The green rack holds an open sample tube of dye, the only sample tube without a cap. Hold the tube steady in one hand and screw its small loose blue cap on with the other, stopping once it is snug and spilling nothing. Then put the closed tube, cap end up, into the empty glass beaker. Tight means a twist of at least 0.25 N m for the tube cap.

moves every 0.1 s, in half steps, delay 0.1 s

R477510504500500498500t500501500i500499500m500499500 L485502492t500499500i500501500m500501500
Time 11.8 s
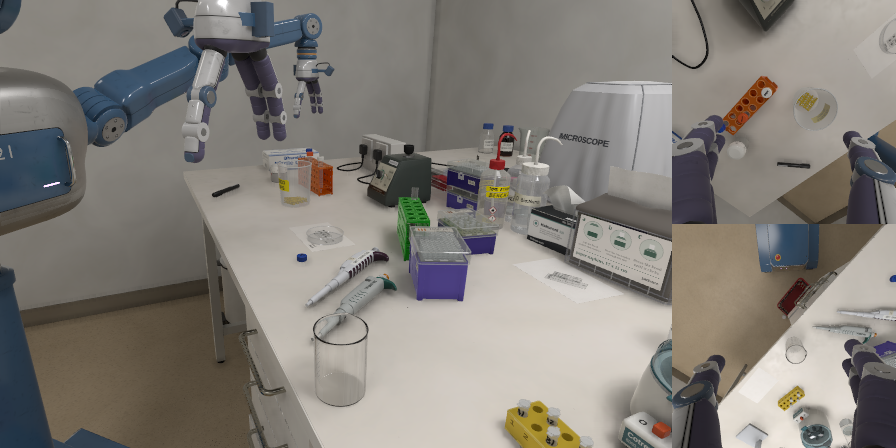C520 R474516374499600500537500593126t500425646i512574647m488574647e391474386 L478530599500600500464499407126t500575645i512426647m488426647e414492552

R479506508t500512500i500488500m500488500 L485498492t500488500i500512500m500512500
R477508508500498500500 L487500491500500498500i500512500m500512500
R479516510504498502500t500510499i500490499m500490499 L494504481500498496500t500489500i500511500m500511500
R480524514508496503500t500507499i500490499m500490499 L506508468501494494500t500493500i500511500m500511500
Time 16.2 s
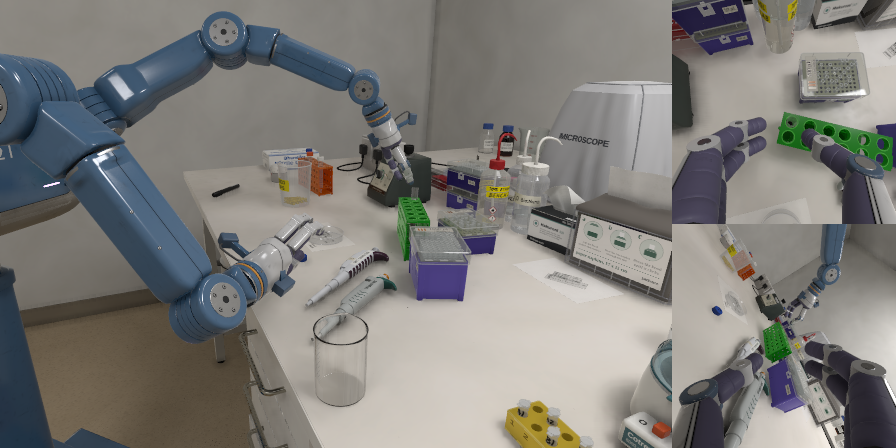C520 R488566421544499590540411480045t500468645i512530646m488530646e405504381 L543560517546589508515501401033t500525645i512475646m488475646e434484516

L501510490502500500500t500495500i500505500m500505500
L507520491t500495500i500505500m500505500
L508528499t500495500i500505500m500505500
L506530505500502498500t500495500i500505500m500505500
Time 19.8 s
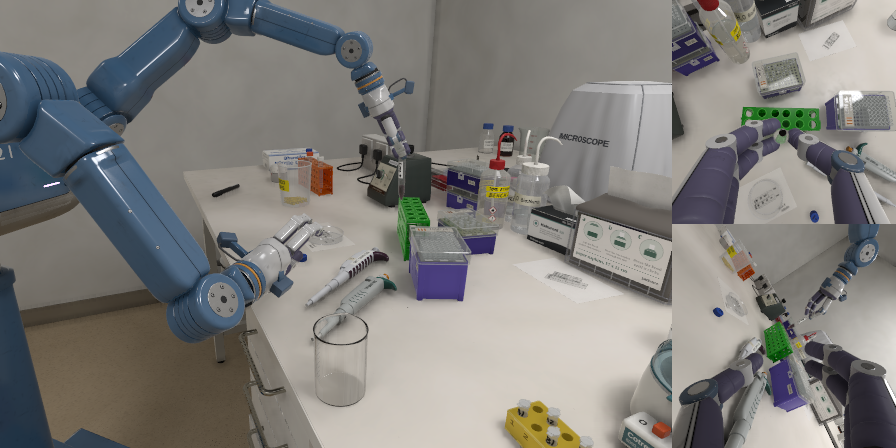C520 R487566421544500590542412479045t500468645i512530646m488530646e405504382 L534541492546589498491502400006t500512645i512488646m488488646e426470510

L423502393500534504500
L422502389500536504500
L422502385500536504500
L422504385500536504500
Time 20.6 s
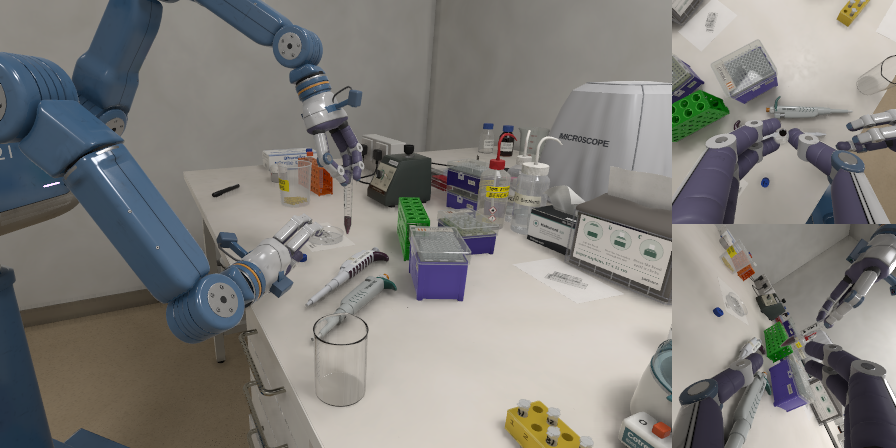C520 R487566421544500590542412479045t500468645i512530646m488530646e405504382 L503543443536591479442504419006t500512645i512488646m488488646e410455486

L446504422498526502500
L460502443498520502500
L474500463498514502500
L486500480
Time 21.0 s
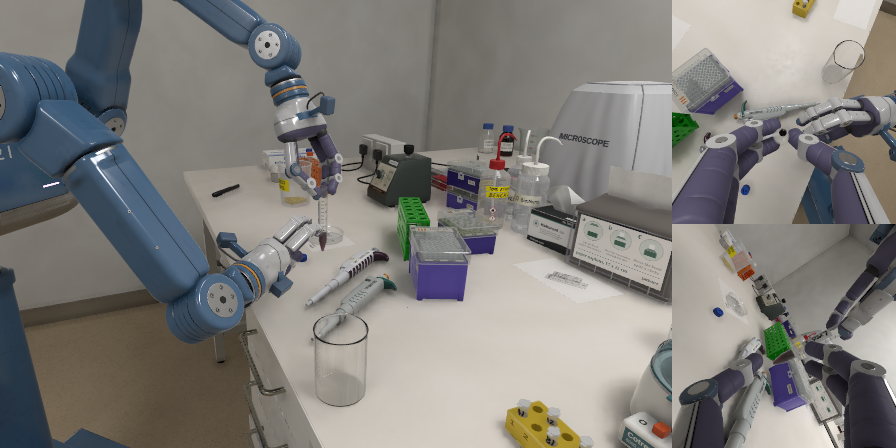C520 R487566421544500590542412479045t500468645i512530646m488530646e405504382 L493545427531591473429503430006t500512645i512488646m488488646e402454471

L493498493
L494498497498502502500
hold
hold
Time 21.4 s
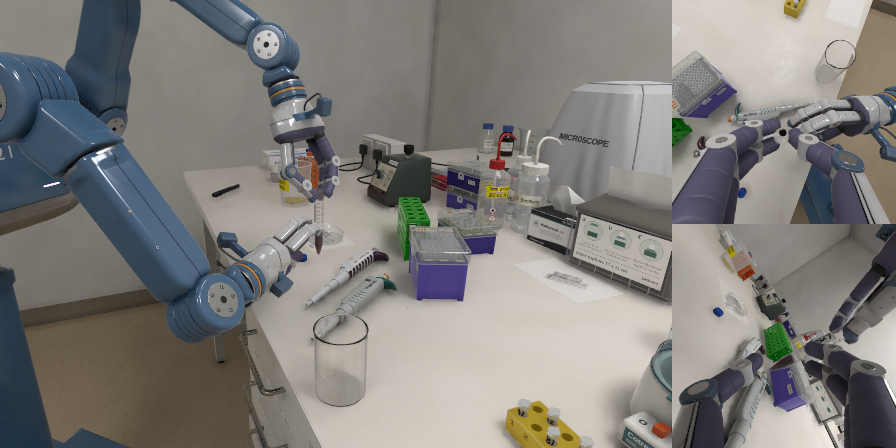C520 R487566421544500590542412479045t500468645i512530646m488530646e405504382 L493545426529591472428502431006t500512645i512488646m488488646e403454470

hold
hold
Rt500491500i500492502m500517501
Ri500493502
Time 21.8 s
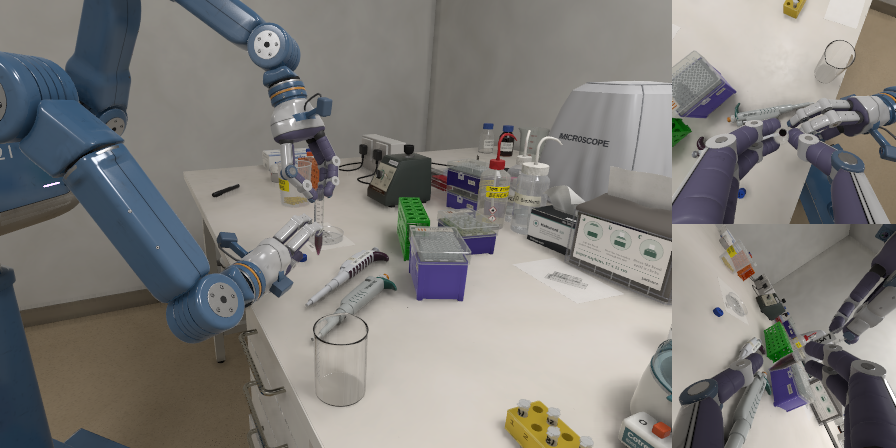C520 R487566421544500590542412479046t500468645i512530646m488531646e405504382 L493545426529591472428502431006t500512645i512488646m488488646e403454470

Ri500493502m500518500
Ri500490500m500511499
Ri500489499
Ri500489499
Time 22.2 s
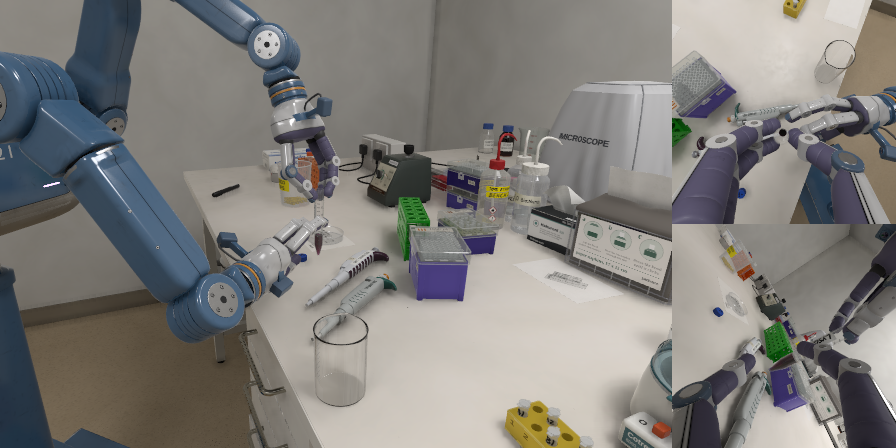C520 R487566421544500590542412479059t500460645i512520648m488551647e405504382 L493545426529591472428502431006t500512645i512488646m488488646e403454470

Ri500490499m500501500
Ri500493499
hold
hold
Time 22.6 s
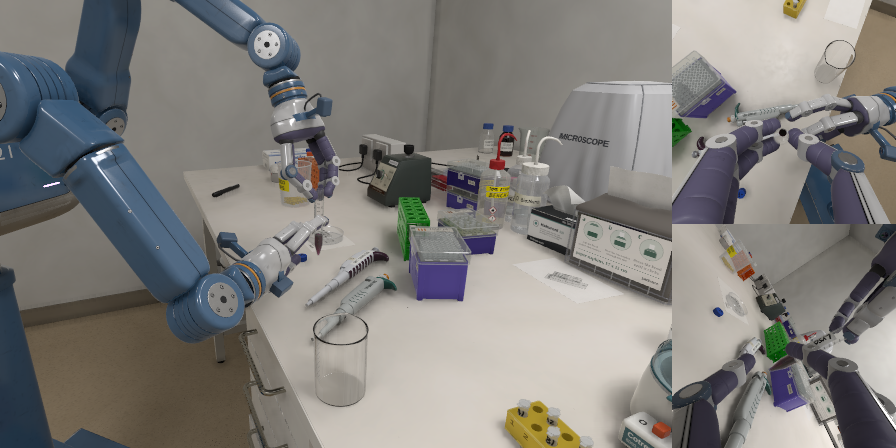C520 R487566421544500590542412479054t500460645i512509647m488553647e405504382 L493545426529591472428502431006t500512645i512488646m488488646e403454470

L496498500500504498500
L496498500500510498500
L493498493498516498500
L492496485498520498500
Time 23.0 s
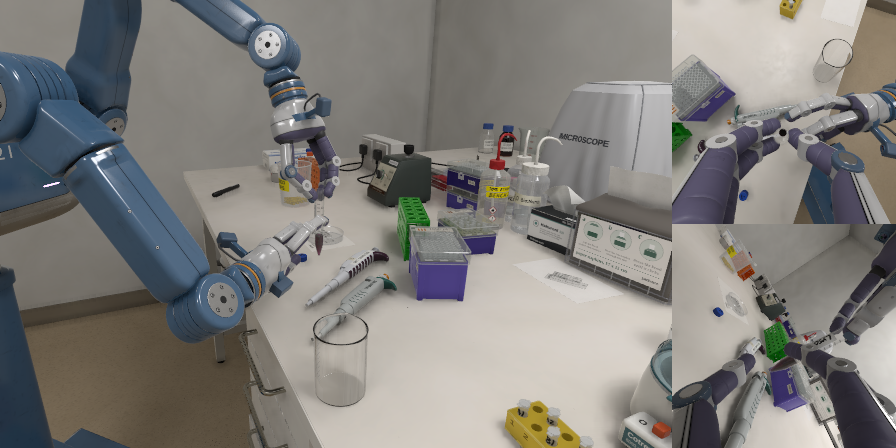C520 R487566421544500590542412479054t500460645i512508647m488553647e405504382 L493545425529591470423503436006t500512645i512488646m488488646e403454471

R494496503 L488498479498518498500
L487498472498514500500
L485498472498508500500
L485498474
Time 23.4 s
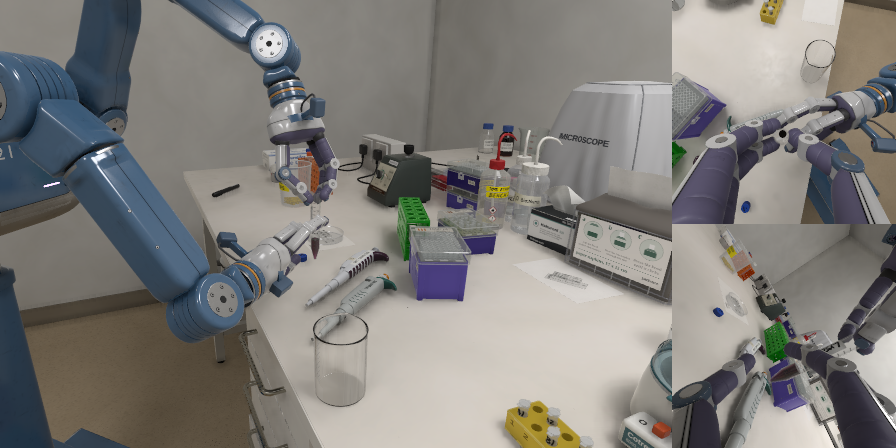C520 R487566421544500590542412479054t500460645i512508647m488553647e405504382 L491545419526590466417503444006t500512645i512488646m488488646e403455467

L488498483
L491498491
L492498497
hold
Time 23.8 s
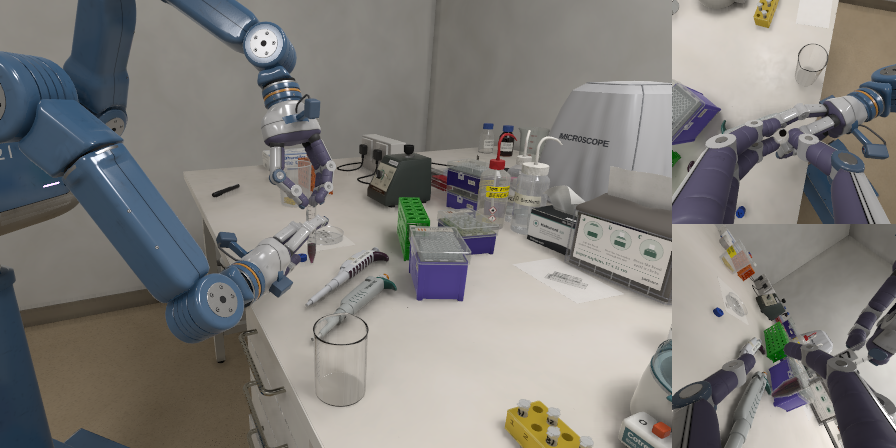C520 R487566421544500590542412479054t500460645i512508647m488553647e405504382 L490545417526590466417503444006t500512645i512488646m488488646e402455465

hold
hold
Rt500505500i500516500m500494500
Ri500524500m500488500
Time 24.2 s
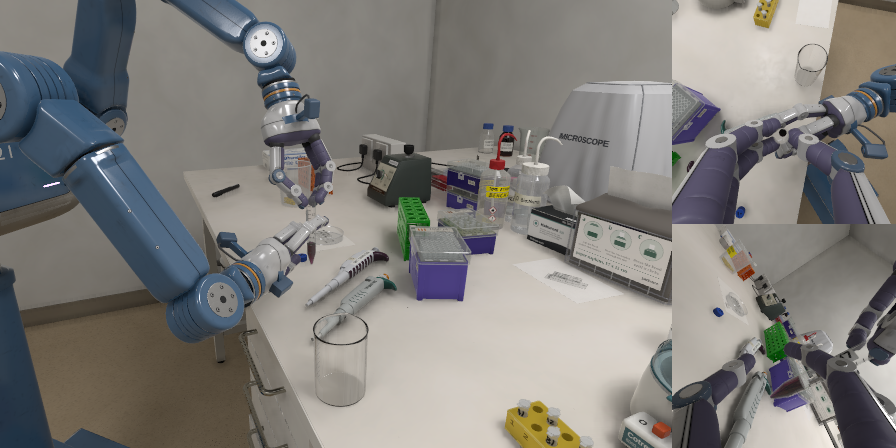C520 R487566421544500590542412479054t500460645i512509647m488552647e405504382 L490545417526590466417503444006t500512645i512488646m488488646e401455465

Rt500505500m500488500
Rt500504500m500488500
Rm500488500
hold
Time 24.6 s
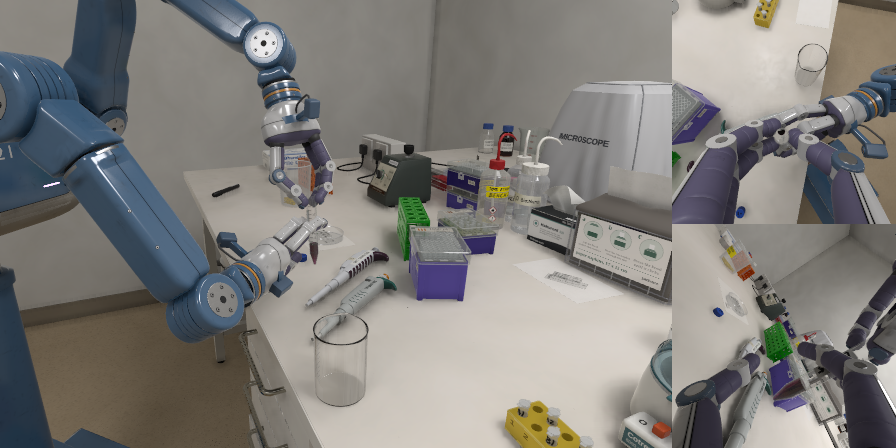C520 R487566421544500590542412479053t500465645i512523646m488548646e405504381 L490545417526590466417503444006t500512645i512489646m488488646e402455465

Rm500488500
hold
hold
Rt500501500i500509501m500499500
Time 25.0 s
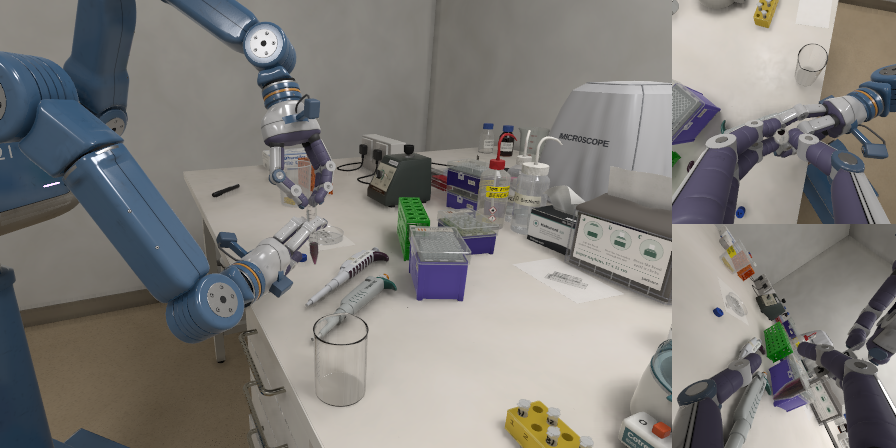C520 R487566421544500590542412479052t500466645i512522646m488548646e405504381 L490545417526590466417503444006t500512645i512489646m488488646e402455465

Rt500506499i500505500m500495500
Rt500513497i500500499m500489500
Rt500519495i500487497m500481500
Rt500514496m500483500
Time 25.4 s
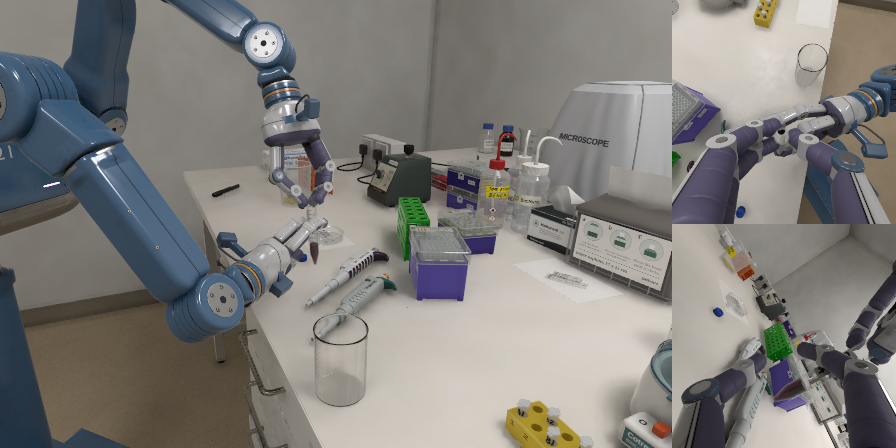C520 R487566421544500590542412479037t500478643i512518644m488546646e405504381 L490545417526590466417503444006t500512645i512489646m488488646e402455465

Rt500489503i500516503m500484500 L496496500500500500500
Ri500525504m500485500
Ri500529503m500485499
Ri500527502m500481499
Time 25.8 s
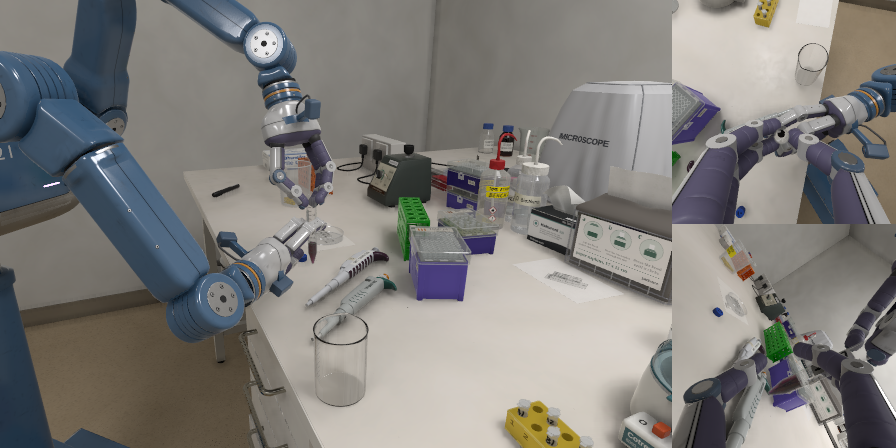C520 R487566421544500590542412479046t500469646i512521645m488544647e405504381 L490545417526591466417503444006t500512645i512488646m488488646e402456465

Ri500527501m500478498
Ri500528501m500474497
Ri500528501m500472497
Ri500530500m500469495
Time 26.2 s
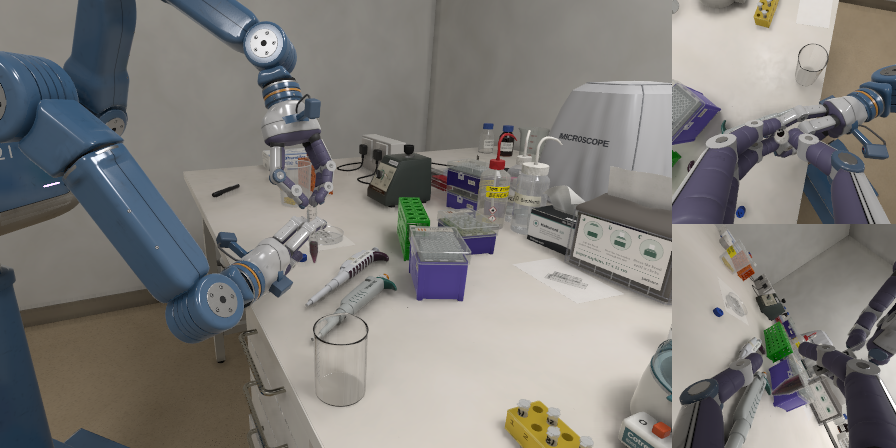C520 R487566421544500590542412479050t500468646i512524646m488545647e405504381 L490545417526590466417503444006t500512645i512488646m488488646e402456465

Ri500531500m500467494
Ri500532500m500465494
Ri500534500m500463493
Ri500535500m500461492
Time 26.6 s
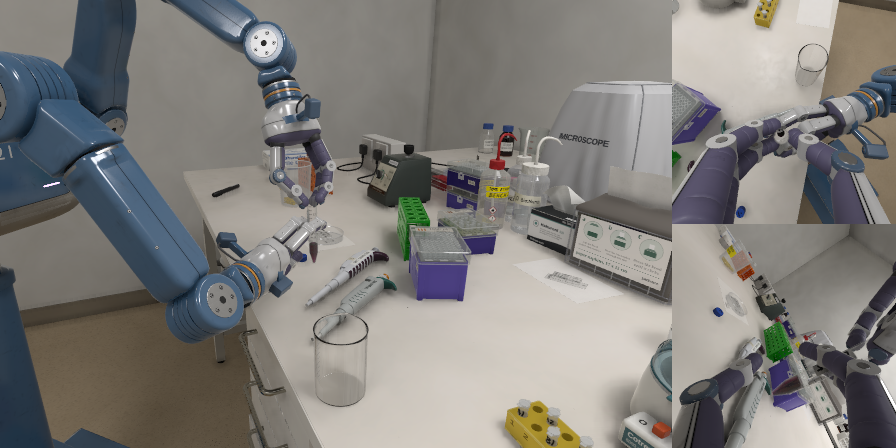C520 R487566421544500590542411479050t500468646i512524646m488545647e405504381 L490545417526590466417503444006t500512645i512488646m488488646e402456465

Ri500537499m500459491
Ri500538498m500457489
Ri500539498m500455488
Ri500540498m500454487
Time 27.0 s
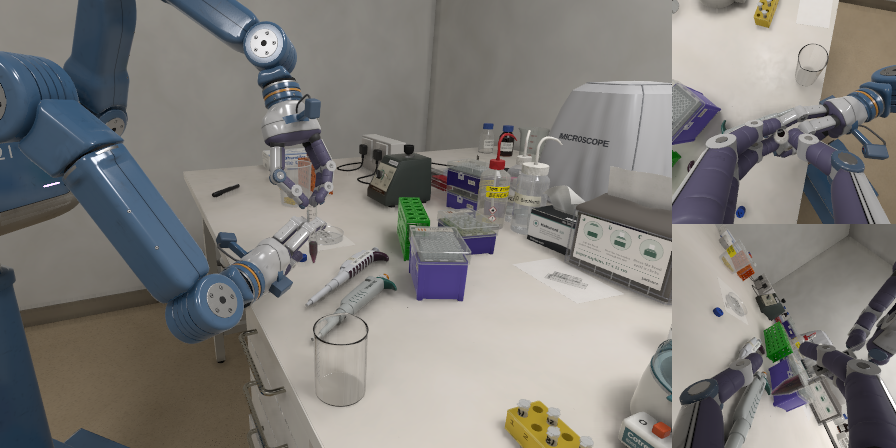C520 R487566421544500590542411479050t500468646i512525646m488544647e405504381 L490545417526590466417503444006t500511645i512488646m488488646e402456465

Ri500541497m500453486
hold
Rm500454487
hold
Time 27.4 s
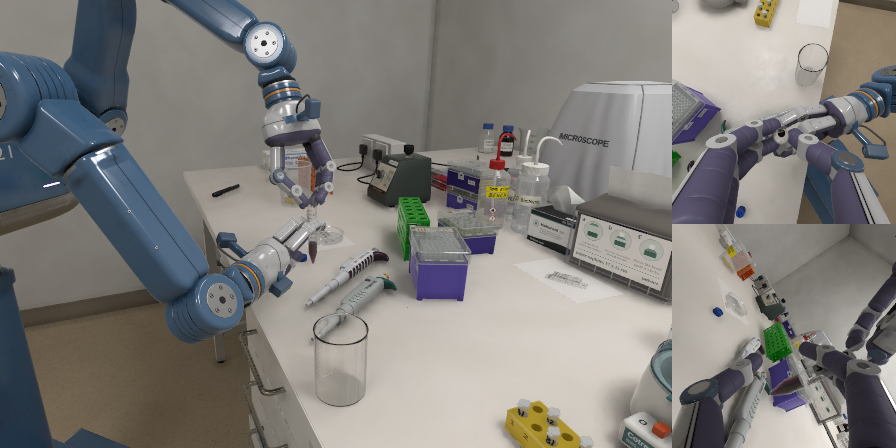C520 R487566421544499590541411479049t500468646i512524646m488543647e405504381 L490545417526590466417503444006t500511645i512488646m488488646e402456465

hold
hold
hold
hold
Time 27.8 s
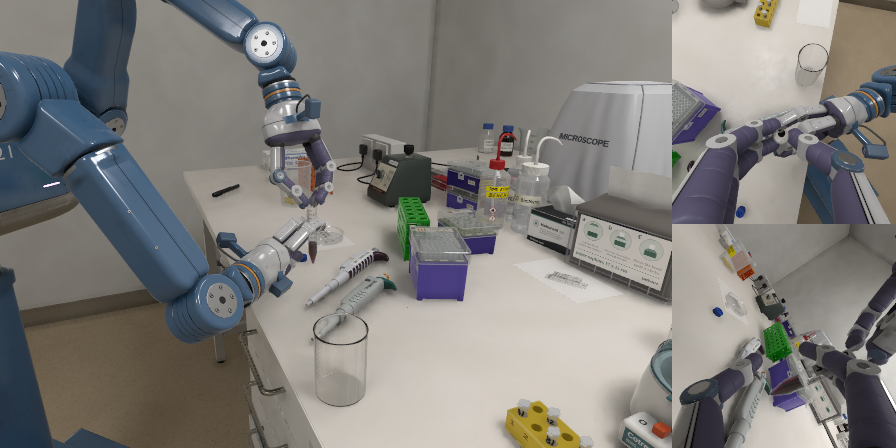C520 R487566421544499590541411479049t500468646i512524646m488543647e405504381 L490545417526590466417503444006t500511645i512488646m488488646e402456465

hold
hold
Lt500496498i500504498m500505498
Lt500499500i500501500m500501500
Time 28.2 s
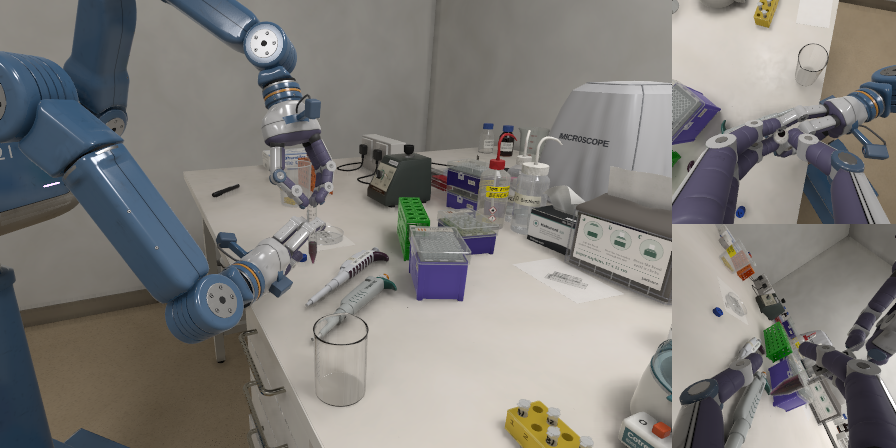C520 R487566421544499590541411479049t500468646i512524646m488543647e405504381 L490545417526590466417503444006t500511645i512488646m488488646e402456465

Lt500502500i500499500m500498500
Lt500504500i500497500m500496500
Lt500507500i500494500m500493500
Lt500516500i500483499m500482499
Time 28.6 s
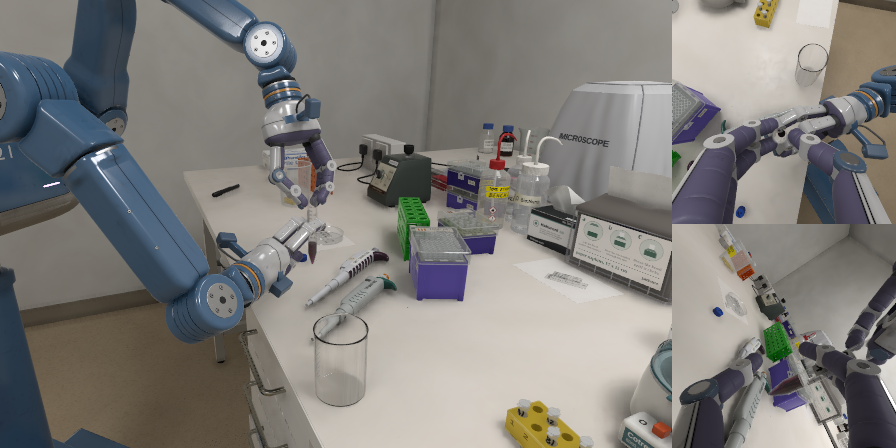C520 R487566421544500590542411479049t500468646i512524646m488542647e405504381 L490545417526590466417503444012t500514645i512485647m488485647e402456465

Li500482499m500482499
Lt500510500i500490500m500490500
Lm500498500
Lt500502500i500501500
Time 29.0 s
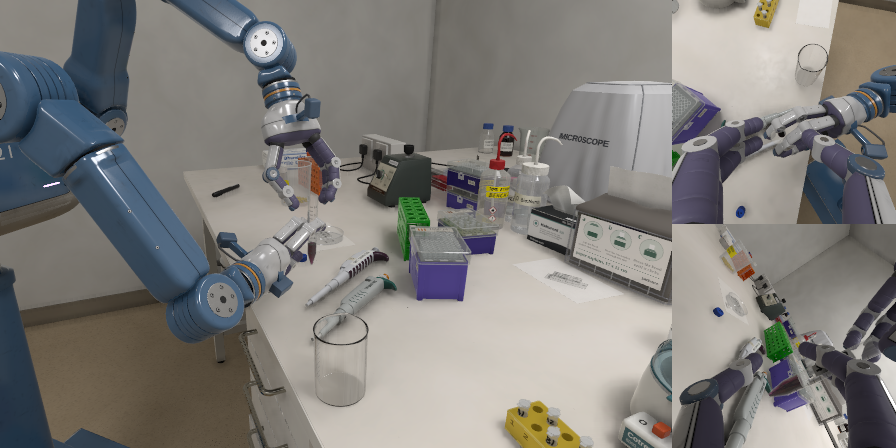C520 R487566421544500590542412479048t500468646i512524646m488542647e405504382 L490545417526590466417503444042t500529645i512470646m488469646e402455465

Lm500502500
Li500501500
hold
hold
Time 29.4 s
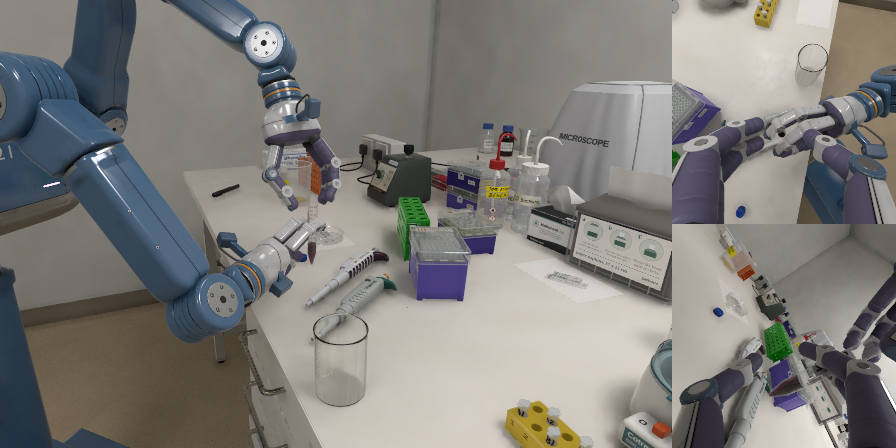C520 R487566421544500590542412479048t500468646i512524646m488542647e405504382 L490545417526590466417503444042t500530645i512471646m488471646e402455465

L494492501
L494480501
L494470501
L494466501
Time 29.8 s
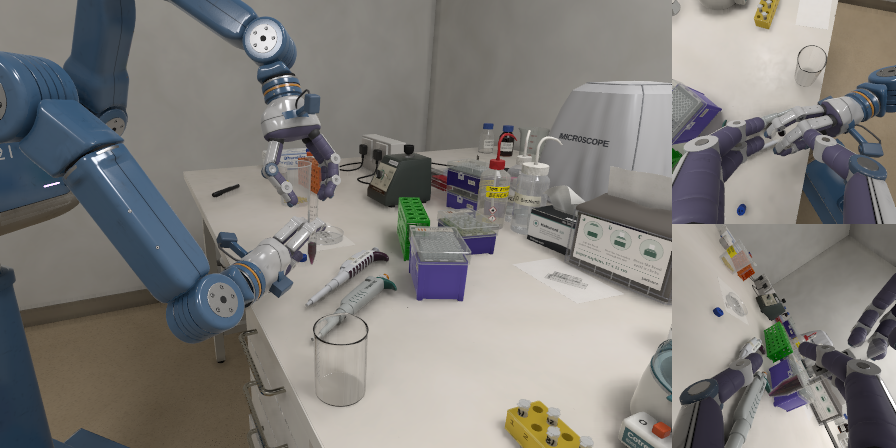C520 R487566421544500590542412479048t500468646i512524646m488542647e405504382 L490542417526590466417503444042t500530645i512471646m488471646e401455465

L493470507500494502500
L493482527501482506500
L490498553503466512500
L485520585506446519500
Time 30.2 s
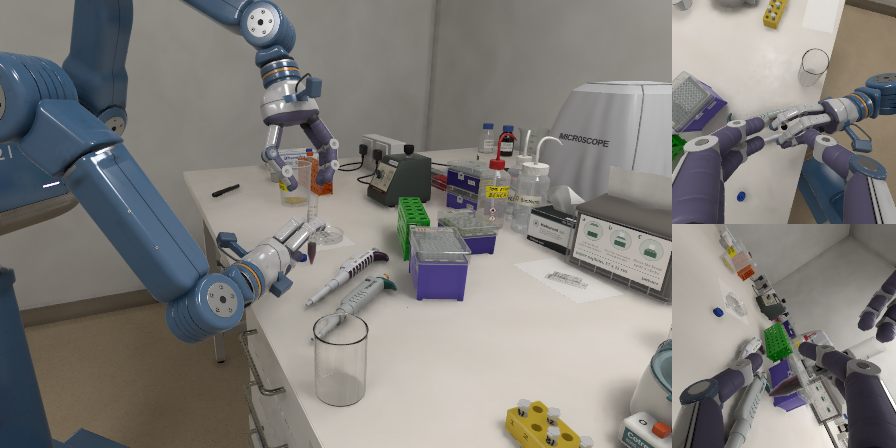C520 R487566421544500590542412479048t500468646i512524646m488542647e405504382 L489538421526592469423500436042t500530645i512471646m488471646e399453468

L484542607508432523500
L483570619507424527500
L482594627509418529500
L486604625511418529500
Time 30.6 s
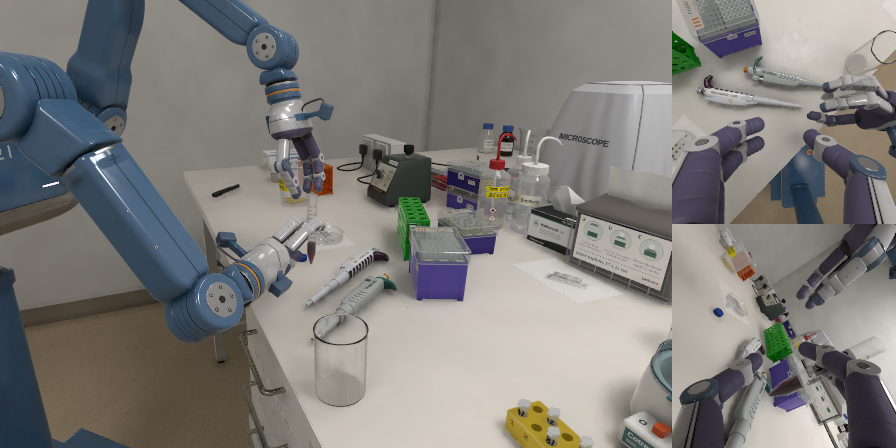C520 R487566421544500590542412479048t500468646i512524646m488542647e405504382 L486550444520597485466493406042t500530645i512471646m488471646e402452479

L487606621511422527500
L485608613510430523500
L486604593508442519500
L489590559507464513500
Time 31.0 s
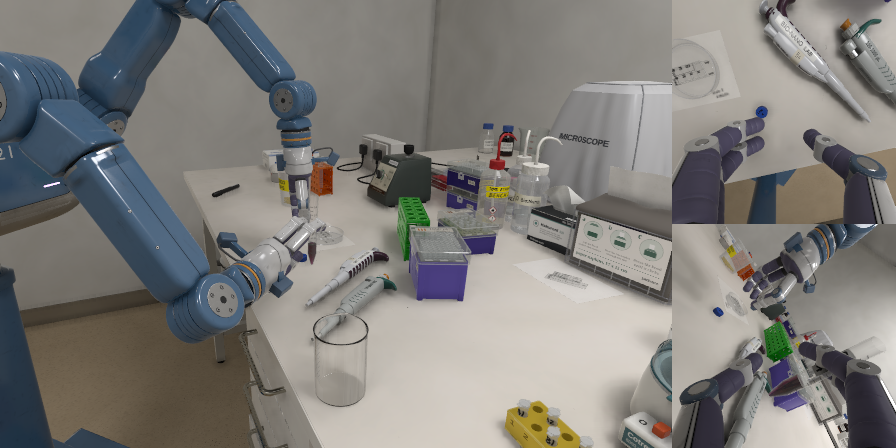C520 R487566421544500590542412479048t500468646i512524646m488542647e405504382 L483576471503600497525497403042t500530645i512471646m488471646e421463499

L492574531505482507500
L494544513
L495518506502498498500
L493504505
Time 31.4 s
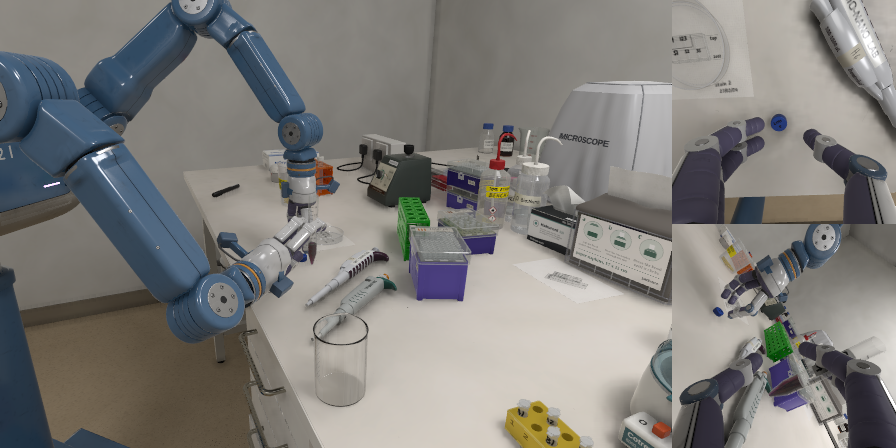C520 R487566421544500590542412479048t500468646i512524646m488542647e405504382 L483587474500600499533499406042t500530645i512471646m488471646e426469500

hold
L495498506
hold
L497500506t500495500i500505500m500504500
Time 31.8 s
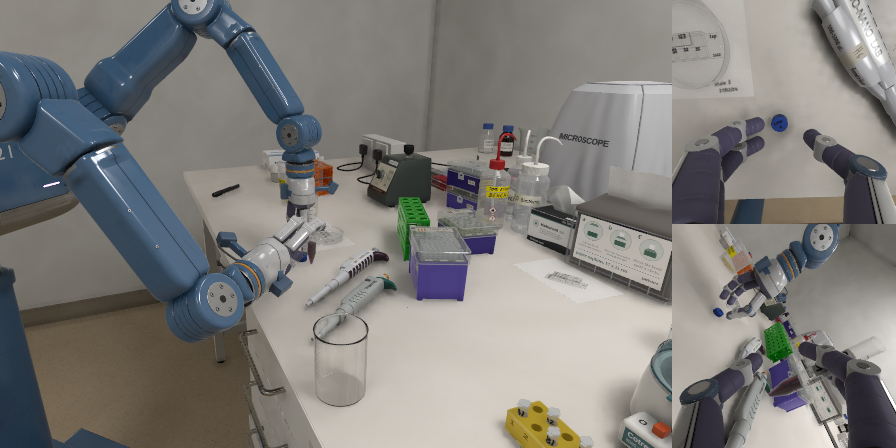C520 R487566421544500590542412479048t500468646i512524646m488542647e405504382 L482587474500600499533499406042t500530645i512471646m488471646e427469500

L497504506
L495506508i500505500m500504500
L495506508t500499500i500501500m500501500
L495508508t500495499i500503499m500503500
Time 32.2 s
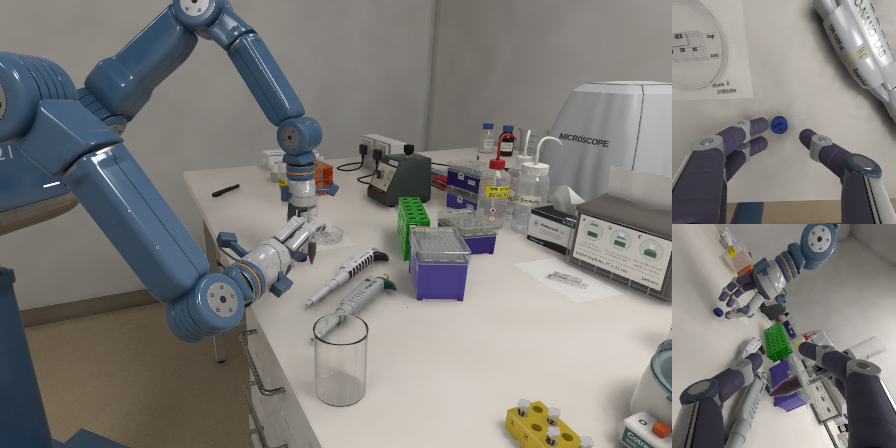C520 R487566421544500590542412479048t500468646i512524646m488542647e405504382 L482589475500600499533499406033t500525645i512476646m488475646e427469500

L495508506t500499500i500501500m500499500
L497508506t500497500i500503500m500502500
L497508508t500502501i500500501
L495508508
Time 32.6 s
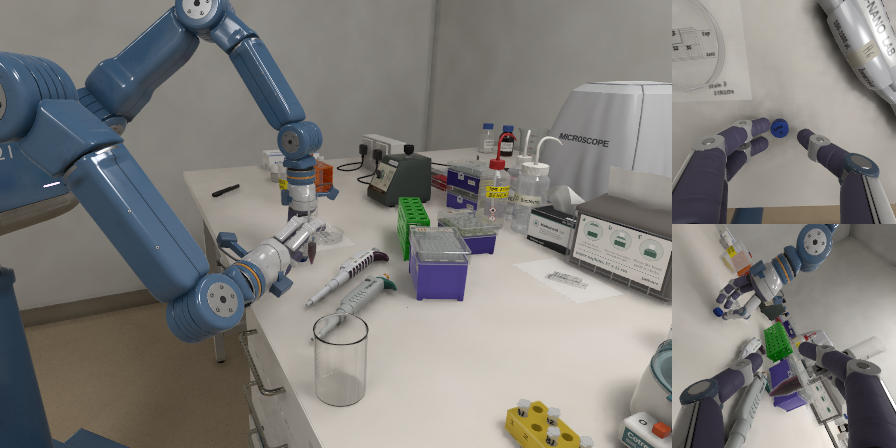C520 R487566421544500590542412479048t500468646i512524646m488542647e405504382 L483591475500600499533499406029t500523645i512478646m488476646e428471500

L495506508i500499500
L495506506m500500501
L495506506
L495504506
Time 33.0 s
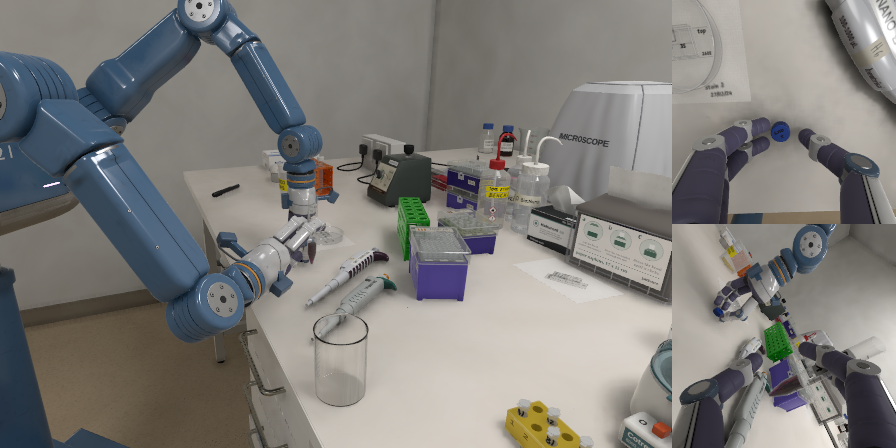C520 R487566421544500590542412479048t500468646i512524646m488542647e405504382 L482593475500600499533499406031t500525646i512477647m488477647e429472500

L495502506
L495502506
L495502506
L497502506
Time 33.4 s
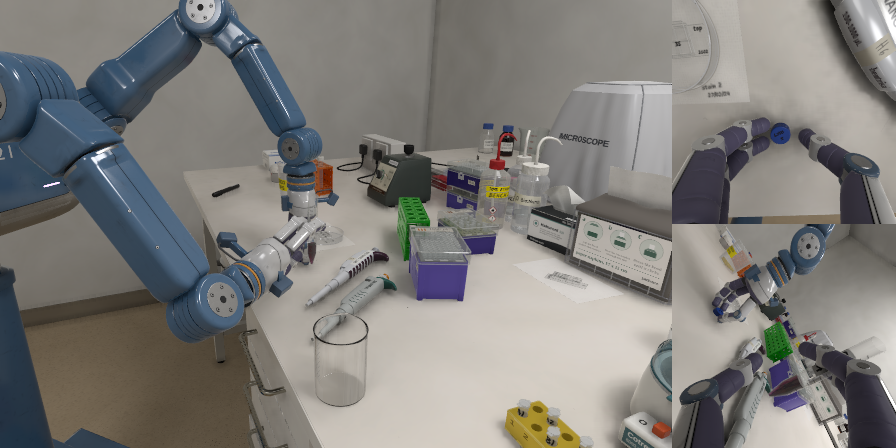C520 R487566421544500590542412479048t500468646i512524646m488542647e405504382 L482594475500600499533499406031t500525646i512477646m488477647e430473499

L497502506
L495502506
L496498504
hold
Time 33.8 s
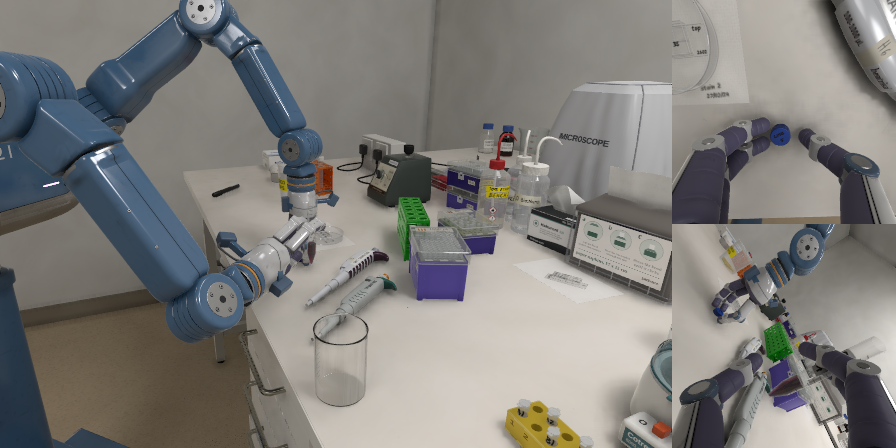C520 R487566421544500590542412479048t500468646i512524646m488542647e405504382 L483594475500600500533499406031t500525646i512477646m488477647e430473499

L495498506
hold
R494496503
Lm500499499
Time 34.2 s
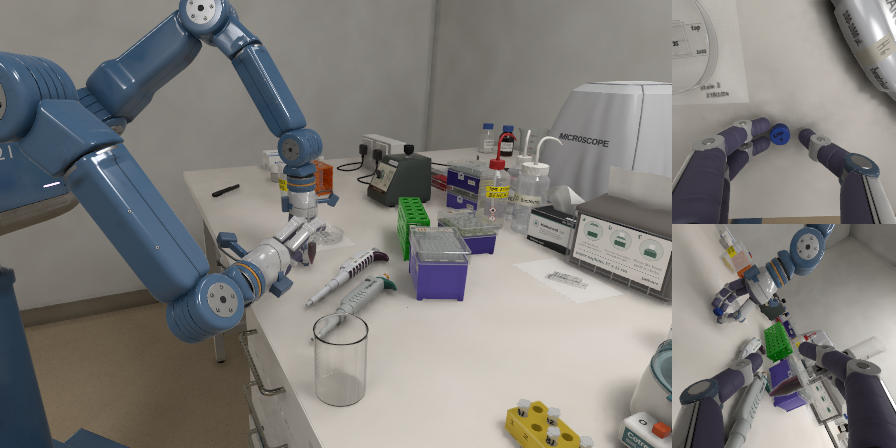C520 R487566421544500590542412479048t500468646i512524646m488542647e405504382 L482594475500600499533499406031t500525646i512477646m488477647e430473499

Lt500494500i500505500m500506500
Lm500505500
L495498508t500494500
Lt500494500i500505500m500505500
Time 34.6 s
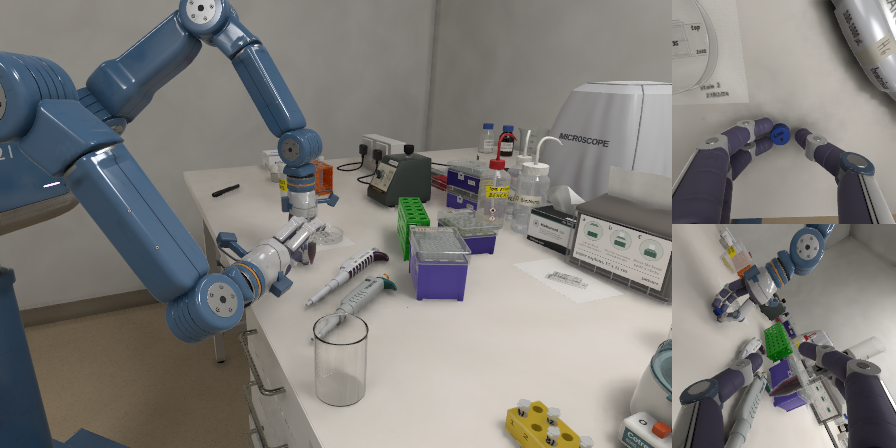C520 R487566421544500590542412479048t500468646i512524646m488542647e405504381 L482594475500600499533499406021t500519646i512481646m488481647e430473499

Lt500494500i500505500m500505500
Lt500494500i500505500m500505500
Lt500498500i500501500m500501500
L495500506t500494497i500504498m500505498
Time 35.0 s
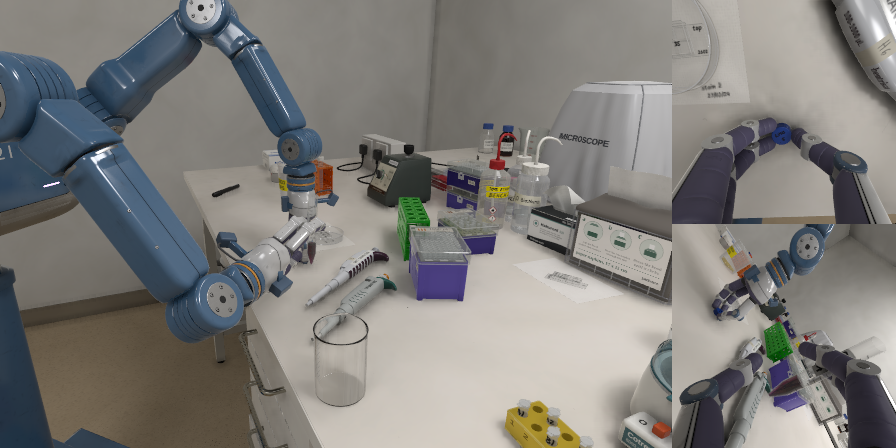C520 R487566421544500590542412479048t500468646i512524646m488542647e405504381 L482594475500600499533499406015t500516647i512484647m488484647e430473499

Lt500489495i500508497m500509497
Lt500485493i500511496m500512495
hold
hold
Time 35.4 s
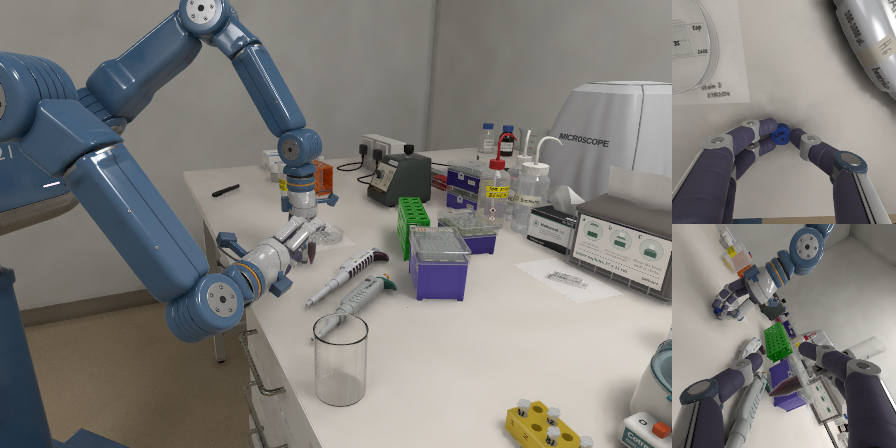C520 R487566421544500590542412479048t500468646i512524646m488542647e405504381 L482594475500600499533499406012t500514645i512485646m488484647e430473499

hold
hold
hold
hold
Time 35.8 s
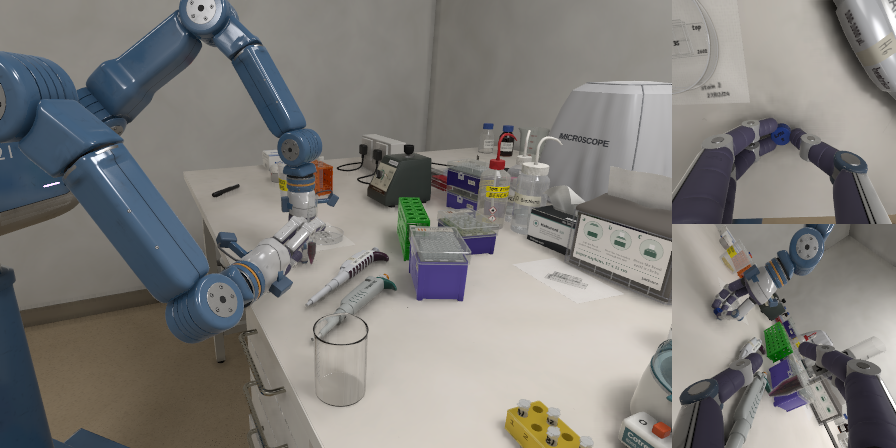C520 R487566421544500590542412479048t500468646i512524646m488542647e405504381 L482594475500600499533499406012t500514645i512485646m488485646e430473499

hold
hold
hold
hold
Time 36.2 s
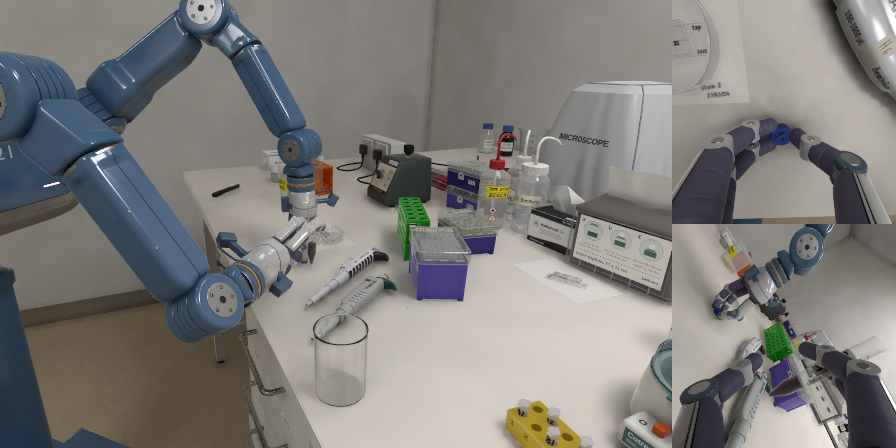C520 R487566421544500590542412479048t500468646i512524646m488542647e405504381 L482594475500600499533499406012t500514645i512485646m488485646e430473499

L495500508
hold
hold
hold
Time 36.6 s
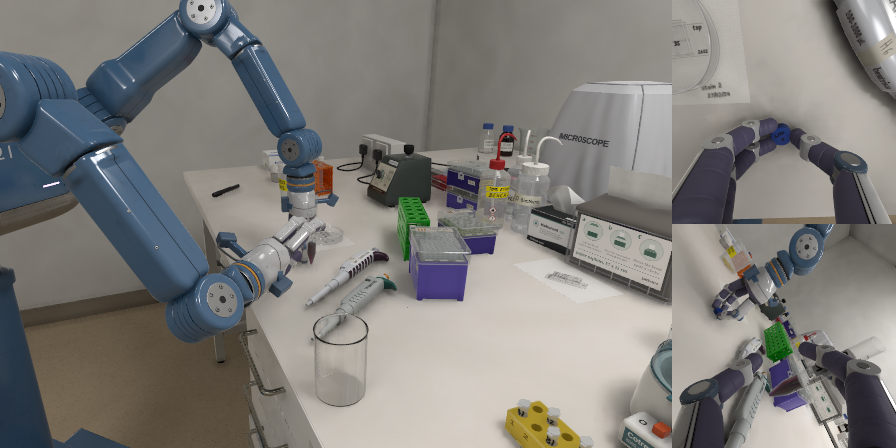C520 R487566421544500590542412479048t500468646i512524646m488542647e405504381 L482595475500600499533499406012t500514645i512485646m488485646e430473500

L495488508
L495472506
L496436498
L498398484502498500500
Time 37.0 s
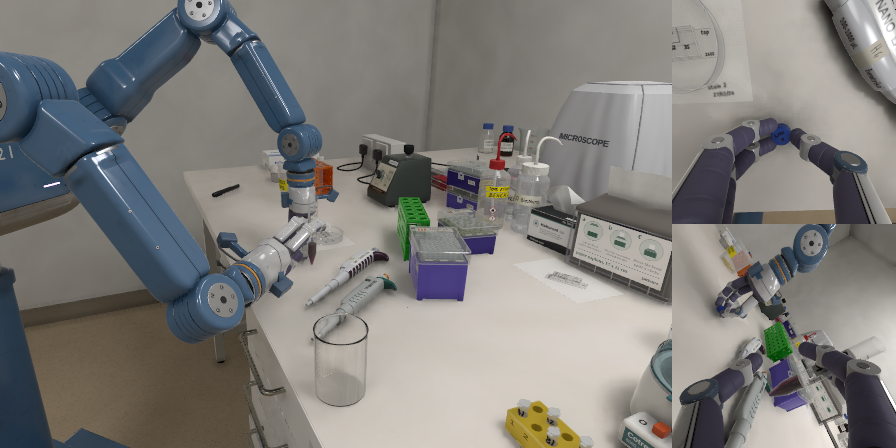C520 R487566421544500590542412479048t500468646i512524646m488542647e405504381 L482591475500600499533499406012t500514645i512485646m488485646e429471500

L503374456502492500500
L508360424500484500500
L512356395500476502500
L513362379500472502500
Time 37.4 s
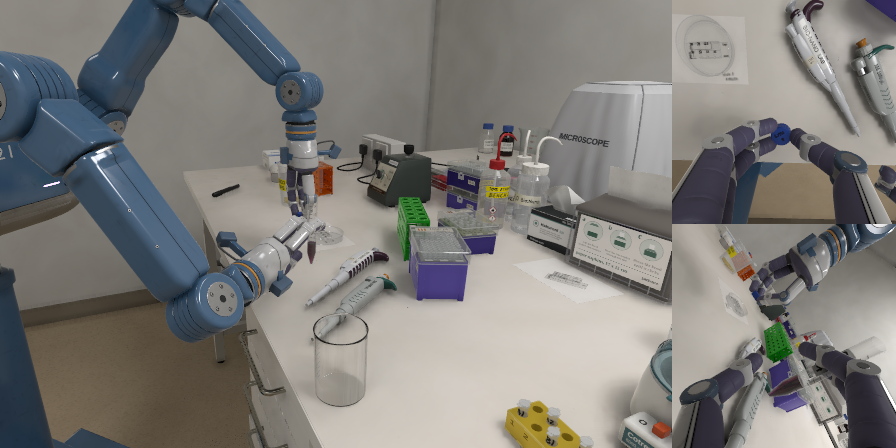C520 R487566421544500590542412479048t500468646i512524646m488542647e405504381 L485559460500600501544500410012t500514645i512485646m488485646e415458486

L514378373500470502500
L514400375498472502500
L512438377498476502500
L511472382498480502500
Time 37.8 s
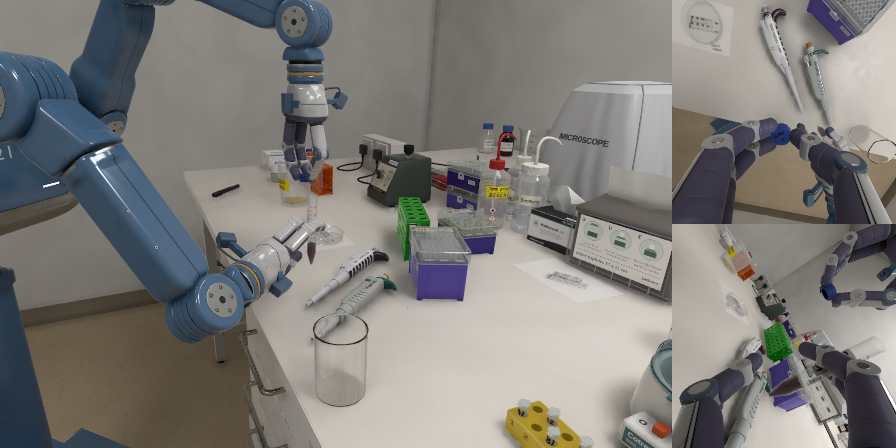C520 R487566421544500590542412479048t500468646i512524646m488542647e405504381 L489538436500600501559501420012t500514645i512485646m488485646e411459470

L508492406498488502500
L503500436
L497502470
L493500493
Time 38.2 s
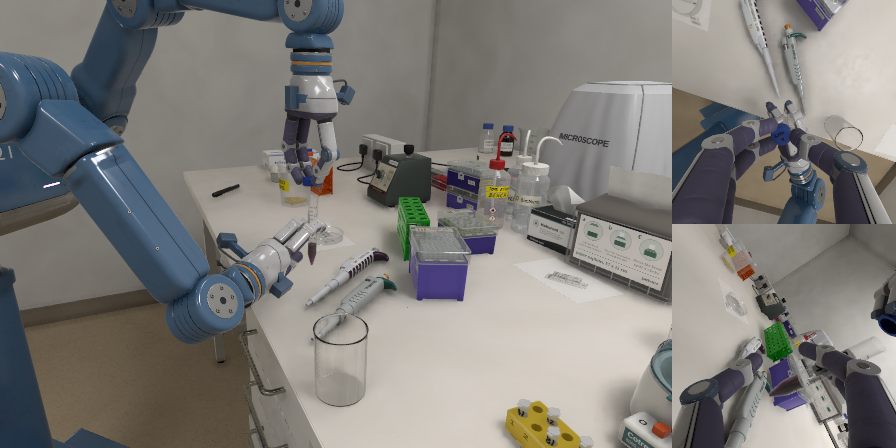C520 R487566421544500590542412479048t500468646i512524646m488542647e405504382 L491537417498600501565502424012t500514645i512485646m488485646e415469458

L492500501
hold
L494500501
hold
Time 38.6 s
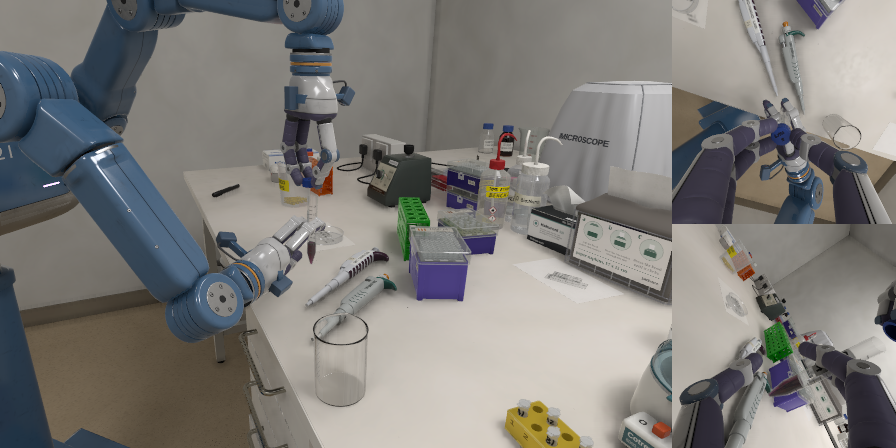C520 R487566421544500590542412479048t500468646i512524646m488542647e405504382 L491537417499600500565501424012t500514645i512485646m488485646e416470457

hold
L492498503500500500500i500511496
hold
L492500503
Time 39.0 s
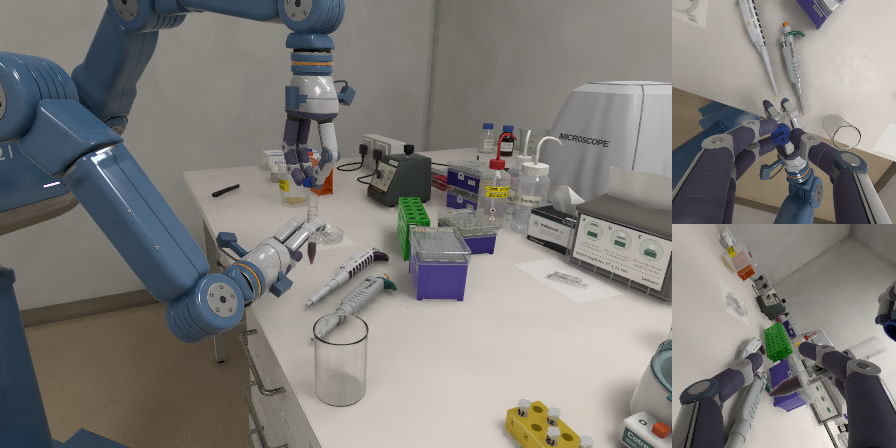C520 R487566421544500590542412479048t500468646i512524646m488542647e405504381 L491536417498600500565501424012t500514645i512485646m488485646e416470457

hold
hold
L494502503
L496506502
